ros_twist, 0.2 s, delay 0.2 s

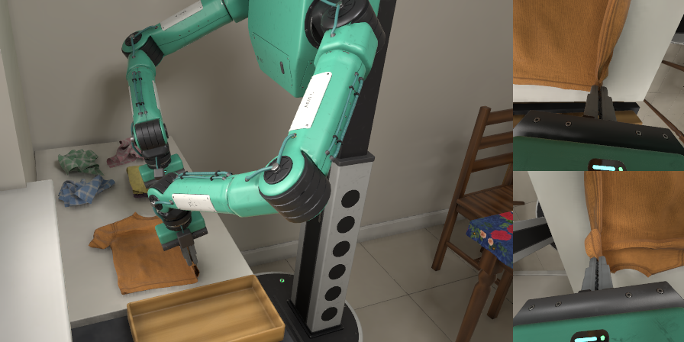R 411 -3 882, -24 1 -97, 97 1 -24, 2. L 413 209 837, -25 1 -97, -97 0 25, 3. Base. Camera 679 1141 1633, -36 -80 -49, -92 38 7

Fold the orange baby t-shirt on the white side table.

right_twist: {linear: {x: 0.089, y: -0.004, z: -0.058}, angular: {x: 0.02, y: 0.20, z: 0.00}}
right_gripper: {position: 0.001}
left_twist: {linear: {x: 0.036, y: -0.002, z: -0.026}, angular: {x: 0.02, y: 0.20, z: 0.00}}
left_gripper: {position: 0.001}
cmd_vel: {linear: {x: 0.000, y: 0.000}, angular: {z: 0.00}}
